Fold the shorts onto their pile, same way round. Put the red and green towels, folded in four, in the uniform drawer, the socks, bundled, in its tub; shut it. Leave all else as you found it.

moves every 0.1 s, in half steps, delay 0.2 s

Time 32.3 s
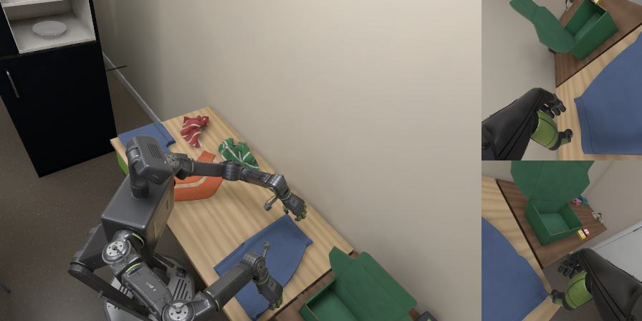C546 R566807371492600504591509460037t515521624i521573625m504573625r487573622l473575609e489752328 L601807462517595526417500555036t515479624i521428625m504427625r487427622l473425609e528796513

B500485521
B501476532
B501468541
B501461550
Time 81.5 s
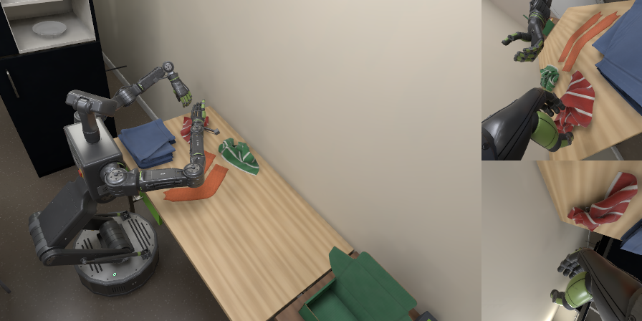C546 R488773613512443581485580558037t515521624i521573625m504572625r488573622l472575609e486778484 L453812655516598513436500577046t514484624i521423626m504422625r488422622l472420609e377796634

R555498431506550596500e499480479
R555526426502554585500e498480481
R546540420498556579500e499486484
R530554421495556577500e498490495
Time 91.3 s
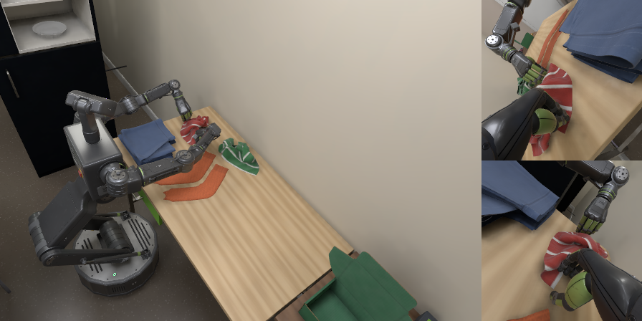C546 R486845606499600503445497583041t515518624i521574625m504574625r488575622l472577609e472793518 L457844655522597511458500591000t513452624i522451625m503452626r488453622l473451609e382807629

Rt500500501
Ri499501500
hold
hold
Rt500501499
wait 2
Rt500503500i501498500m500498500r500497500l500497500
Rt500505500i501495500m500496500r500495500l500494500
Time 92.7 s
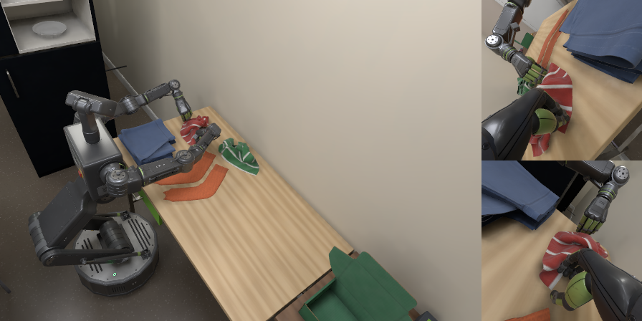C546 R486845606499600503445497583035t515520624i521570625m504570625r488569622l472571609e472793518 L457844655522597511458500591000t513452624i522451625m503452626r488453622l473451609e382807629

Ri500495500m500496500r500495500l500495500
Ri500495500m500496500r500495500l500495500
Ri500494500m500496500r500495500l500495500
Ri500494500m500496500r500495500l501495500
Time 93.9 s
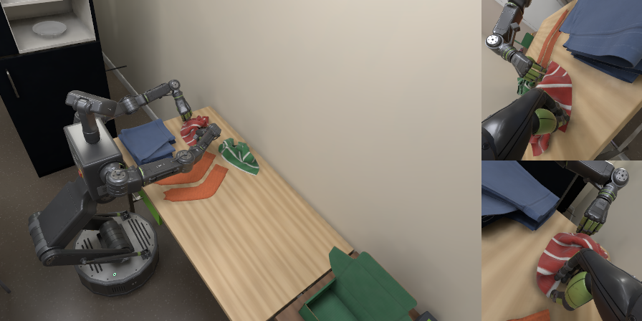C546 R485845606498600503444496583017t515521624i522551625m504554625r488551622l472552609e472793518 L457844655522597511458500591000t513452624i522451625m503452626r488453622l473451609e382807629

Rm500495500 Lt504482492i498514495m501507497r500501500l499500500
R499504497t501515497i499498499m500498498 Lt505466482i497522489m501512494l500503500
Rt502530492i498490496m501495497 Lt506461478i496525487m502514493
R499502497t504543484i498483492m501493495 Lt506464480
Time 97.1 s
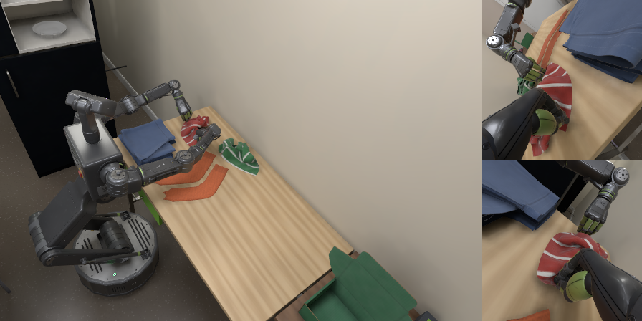C546 R486846606498600503444496583000t513543621i521546624m504545624r488547622l472549609e472794518 L457844655522597511458500591000t511449622i520455624m504447628r488453622l472451609e382807629

Lt508468482i498518490m501518490
hold
hold
hold
Lm503517491
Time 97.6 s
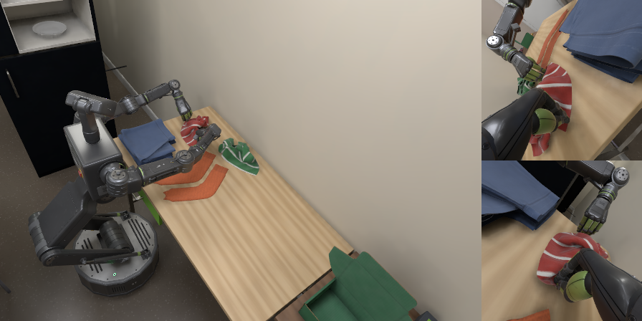C546 R486846606498600503444496583000t513543621i521546624m504545624r488547622l472549609e472794518 L457844655522597511458500591000t512448622i521455624m502448627r488453622l472451609e382807629

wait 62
R501498494t506526485i497482490m501493495l500501500 Lt507471482i497518490m503514492r500499500
R501492494498502499500t504513494i499495497m500504500r499508501l498508501 L502496496t505487492i499503498m501504497r499491501l498492502
R501484494496502498500t502489501i500516502m499518501r499522501l498520502 Lt503517502i501484502m501488499r499475503l498481502
R502476492496500498500t501474503i500525501m500527501r500527501l500527501 L500494496t503533503i501472502m501476499r499475501l500474501
R501476494496500498500t501472504i501526501m500526501r500524500 Lt504533504i501470502m502479499r500481499
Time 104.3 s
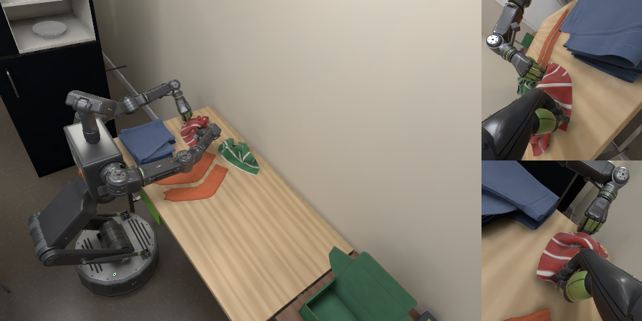C546 R486845606499600502445497583000t514544621i522548625m505548625r487551622l471553610e472793518 L458844655522597511458500591000t512446621i521454624m501447627r487449622l471447610e382806629

R500482496i499519500r501512499l502510499 L499496497t504530503i501477502m502485499r501493498
R500490496499500497500i499510500m499508500l501506498 Li499490500m502494499r501493499l501493498
R500496496m499503500l501504499 Ll501495499
hold
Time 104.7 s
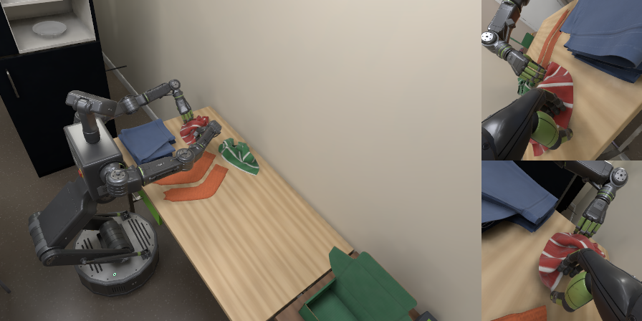C546 R486841605500600500445500583043t515517624i522575626m505576625r487578622l472576610e472791518 L458844655522597511458500591040t515480624i522425626m504424626r487426622l472424610e382806629

hold
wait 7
R497500496t500505500i500498500m500499500r500494499l500493500 L499498497498500499500
R497504496502500501500t501514498i500493499m500496499 L502498496496502500500
R498508495t500506499i500496499m500498499 L504498495493502501500
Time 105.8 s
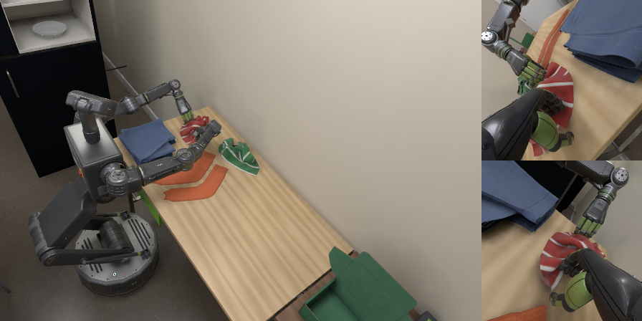C546 R486841605501600500445501583047t515516624i521578626m504578625r488578622l473580609e472791518 L458844655522597511458500591046t515484624i521422626m504423625r488421622l473419609e383806629

R498510495501498503500t501514497i500492499m500495499r500496500l500497500 L505500494493502501500
R497510496t500494501i500501501m500499501r500502500l500503500 L503500493495502502500
R497506496i500502501 L500498496496502500500
hold
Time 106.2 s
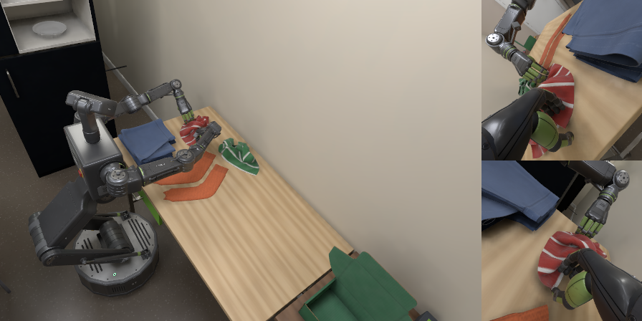C546 R486843605499600500444499583032t515526623i521572625m504575625r488571621l472573609e472792518 L459845654522597506459504591046t515484624i521422626m504423625r488421622l473419609e386803627

L498498495500500500500
R499498497
hold
R497498496
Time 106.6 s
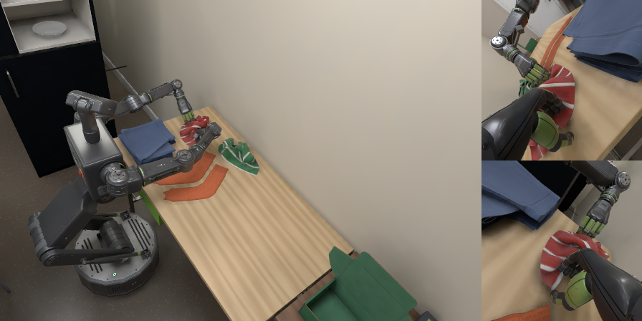C546 R486844605499600500444499583039t515520624i521574626m504574626r488574621l472577609e472793518 L459845654522598503460506591046t515484624i521422626m504423625r488421622l473419609e388801626

hold
hold
hold
R499502497 L499500497
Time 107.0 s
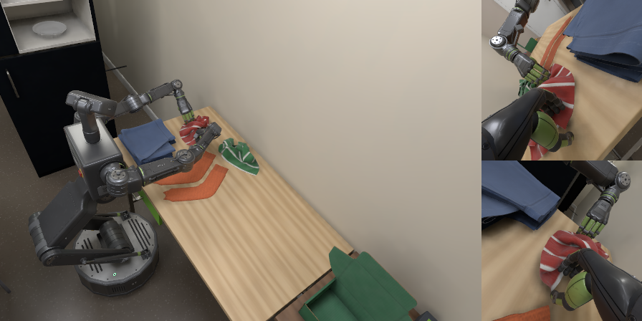C546 R486844605499600500444499583039t515520624i521574626m504574626r488574621l472577609e472793518 L459845654522598503460506591046t515484624i521422626m504423625r488421622l473419609e388801626

R499504497 L500502496
R497506496 L500502496
R497506496 L499504497
R498508495m500501500 L500504496
L500504496
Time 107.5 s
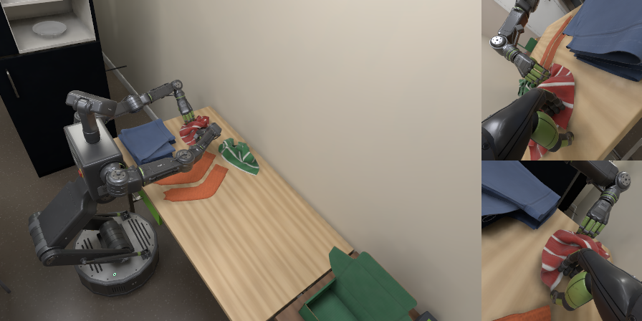C546 R486845605499600501444499583039t515520624i521573626m504574625r488574621l472577609e471793519 L459846654522598503460506591046t515484624i521422626m504422625r488422622l473419609e389801626

L500506496r500500499
Ri501502500
hold
hold
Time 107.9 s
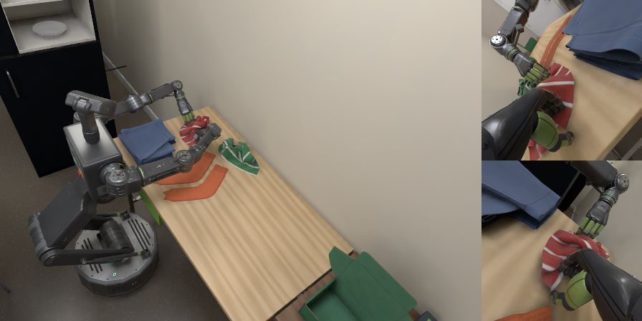C546 R486845605499600501444498583039t515519624i521573625m504574625r488574621l472577609e471794519 L460846654522598504460506591046t515484624i521422626m504423625r488422622l473419609e390800626

hold
Rt500505500i500496500m500496500r500496500l500496500 Lt500496500i500506499m500505500r500504501l500504500
L500506496501500503500
Ri500496500m500495500r500496500l500496500 Li500505500r500504500l500504500
Rt500505500i500495500m500496500r500496500l500495500 L500504496500500500500t500496500i500504500m500505500r500505500l500504500
Rt500505500m500496500r500496500l500495500 Lm500505500r500505500l500504500
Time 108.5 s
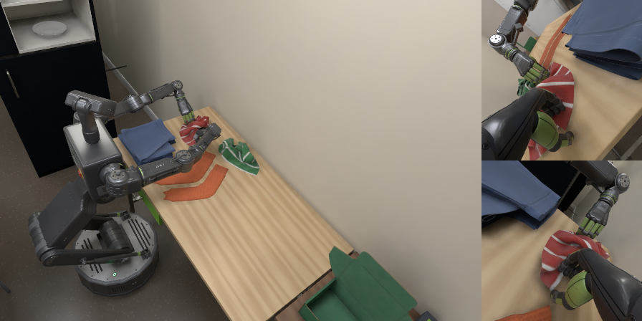C546 R486845605499600501444498583035t515521625i521572625m504571625r488571621l472574609e471794519 L459846654521598505460504591041t515483624i521427625m504426625r488424622l473422609e390800625

Rt500505500i500496500m500496500r500496500l500495500 Lt500501500i500505500r500505500l500504500
Rt500506499i500495500m500496500r500496500l500495500 L498504495t500501500m500505500r500505500l500505500
Rt500507499m500496500r500496500l500495500 Li500504500m500505500r500505500l500505500
R499506497i500495500m500496500r500496500l500494500 Li500505500r500505500l500505500
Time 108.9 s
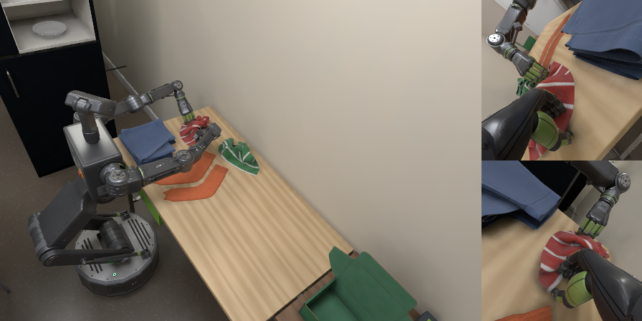C546 R486845605499600501444499583028t515524625i521568625m504567625r488567621l472568609e471793519 L460846654521598505460504591036t515482624i521431625m504431625r488430622l473427609e390800626

Rt500504500i500495500m500496500r500496500l500494500 Lm500505500r500505500l500505500
Rt500503500i500495500m500496500r500496500l500494500 Li500505500m500505500r500505500l500505500
R501508494t500503500i500495500m500495500r500496500l500494500 Li500505500m500505500r500505500l500506500
Rt500503500i500495500m500495500r500496500l500494500 Li500505500m500505500r500505500l500506500
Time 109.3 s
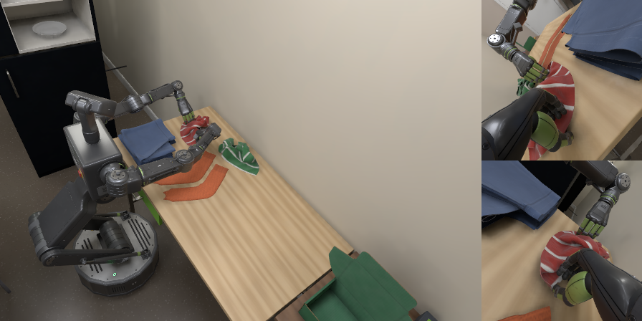C546 R486845605499600501444499583017t515531624i521563625m504562625r488562621l472561609e471793519 L460846654521598505460504591032t515483624i521435625m504436625r488436622l472433609e390801626

Rt500504500i500495500m500495500r500496500l501494500 Li500506500m500505500r500505500l500506500
Ri500495500m500495500r500496500l501494500 Li500506500m500505500r500505500l500506500
Rt500504500i500495500m500495500r500496500l501495500 Li500507499m500505500r500505500l500506500
Rt500504500i500494500m500495500r500496500 L498506499i500507499m500505500r500505500l500506500
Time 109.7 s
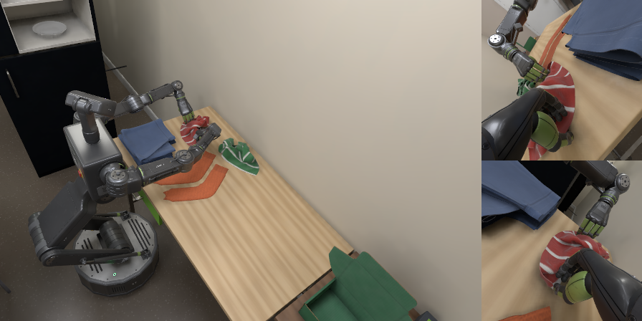C546 R486845605499600501444498583008t515534624i521558626m504557625r488557621l472554610e471794519 L460846654521598504460505591027t515483624i521439626m504443625r488442622l472440609e390801626

Rt500504500i500494500m500495500r500495500 Li500507499m500505500r500505500l500506500
Rt499504500i501494499m500495500r500495500 Li500506500m500505500r500506500l501505500
Rt499504500i501495498m500495500r500495500 Li500506499m500505500r500505500
Rt499505500m500499500 Lt500493500i500502499m500501500
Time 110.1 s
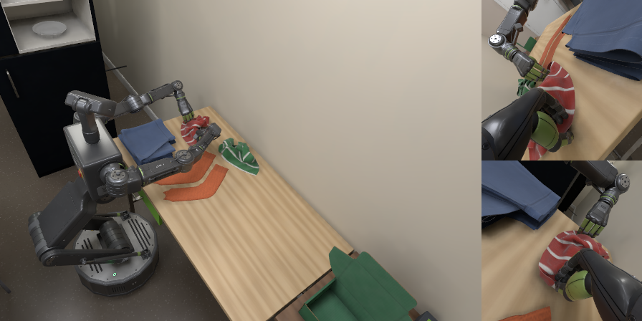C546 R486845605499600501444498583000t516538624i521552626m504551625r488552621l473549610e471794519 L460846654521598504460505591020t515483624i521446626m504449625r488448622l472448610e390800625

R500508496t499507500m500501500 Lt501478496i499509496m500504497
Rt500508499 Lt503464490i499515493m501507495
R502508496m500499500 L500506496t505458483i498520490m501510494
Rt501518492i498491496m501494497 Lt504469486i499517492m501509496
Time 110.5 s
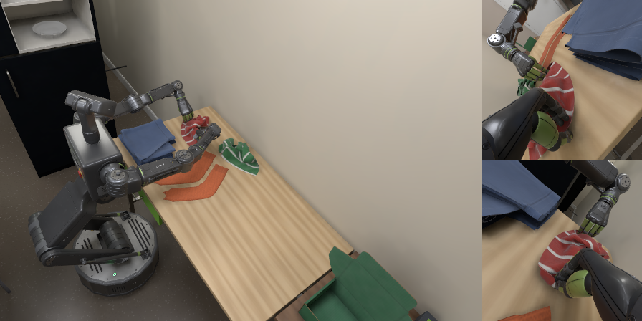C546 R486845605499600501444499583000t515539626i522548625m504549626r487547621l473549610e471793519 L459846654521598505460504591011t514478624i521451624m504453625r488453622l473451610e390800626

Rt503531484i497483492m501490495 Lt504470486i500517491
Rt505541476i496478488m501489493 Lt504470486i498518491
Rt506539477m501490494 Lt504468485
Rt506537478
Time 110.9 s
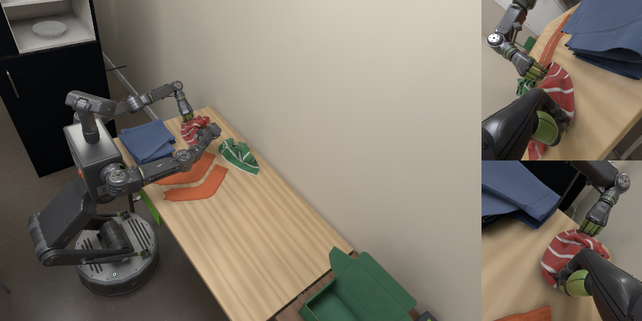C546 R486845605499600500444499583000t514542625i521548625m504547625r488547621l473549610e471793519 L460847654521598505460504591000t516465622i520456623m504457624r488453622l473451610e390801625

Rt507535479 Lt504468484
Rm502490495 Lt504468484
Rt507532480i496479489
hold
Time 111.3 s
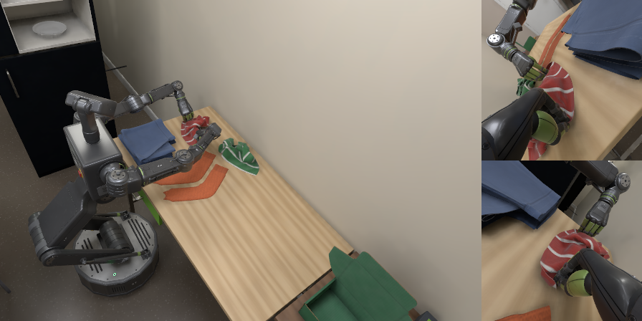C546 R486845605499600501444499583000t513548623i522547625m503547625r488547621l473549610e471793519 L460847654521598505460504591000t516464622i521456624m504457624r488453622l473451610e390801626

hold
hold
hold
hold
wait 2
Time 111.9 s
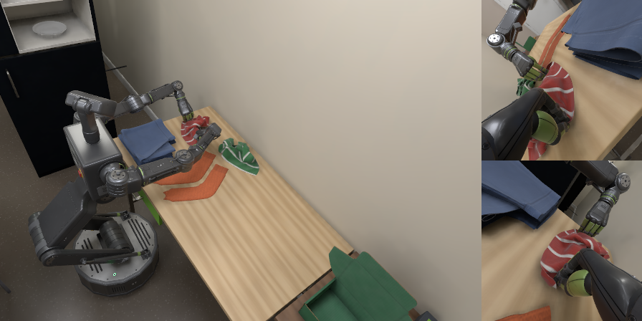C546 R486845605499600501444499583000t513548622i522547625m503548625r488547621l473549610e471793519 L460847654521598505460504591000t516464622i521456624m504456624r488453622l473451610e390801626

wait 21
Lt504468484
hold
hold
hold
hold
hold
hold
R498504495 L497502496
R498498495 L497494496500498500500
R498488495498502499500 L495486497
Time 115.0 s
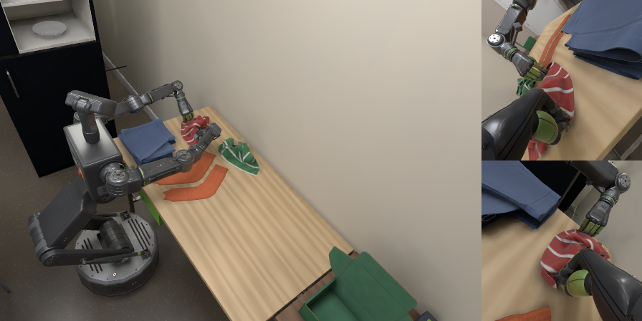C546 R486845605499600501444499583000t513548622i522547625m503548625r488547621l473549610e471793519 L460847654521598505460504591000t516464622i521455624m504456624r488453622l473451610e390801626

R499476493 L492472498501496498500t503471486i497517491m502506496
R499464493501504498500 L488460497503494499500t502478491i498513493m501504497
R497460492501506498500 L485458495502492501500t501486496i499509496m501502499
R498460490502510501500 L485460495500488500500t501488496i499508496
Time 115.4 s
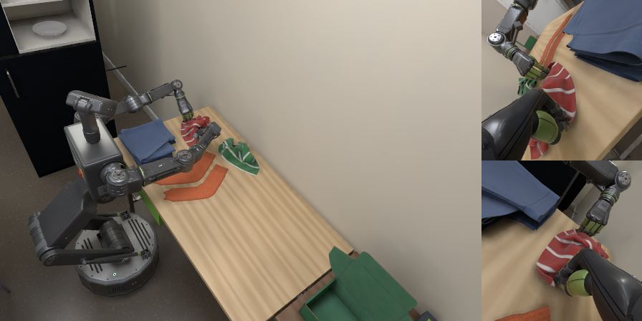C546 R486843605499600500445500583000t513548622i522547625m503548625r488547621l473549610e472792518 L459844655521598505458504591000t516463622i521455624m503457624r488453622l473451610e387802627

R499464488502512501500 L485462495499484502500
R497464488502514501500t502495502i499503501m501502500r500504500l500504500 L484462492498482504500t500487495
R495464487504514502500t501494501i500504501m500503500 L482462491496480503500i496507497
R494466484504514502500i501503501 L479466492497480501500
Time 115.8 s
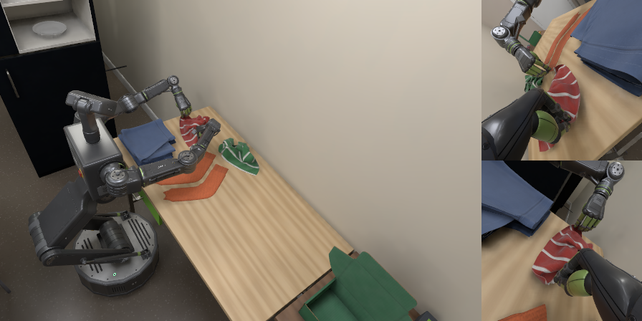C546 R486835603500600501451499587000t513548622i522547625m503548625r488547621l473549610e476788513 L456836654520598508450503587000t517464623i524455624m504456624r488453622l473451610e380805630

R494466484502514501500t501500499i501499500m500501500e513474473 L477466492499482502500
R492468483502514501500i501500500 L476468489498484504500i498509496
R493474486502512501500 L481474489497486501500
R495484487502508501500t500501499 L486484491497490501500
